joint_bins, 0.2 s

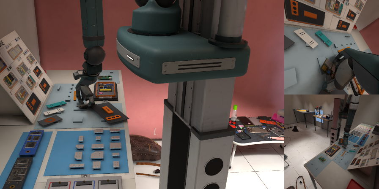R joints 72 65 119 -27 -2, 196 -371 7, -10 22 -97, 33 -91 -24, 30, tips 16 16 107, 16 78 108, 6 44 74. Torso joints 803. Base. Camera 355 767 527, -31 -87 -38, -95 32 3

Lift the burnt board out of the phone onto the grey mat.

128 130 127 128 128 79 128 128 128 128 128 128 128 128 128 128 128 128 128
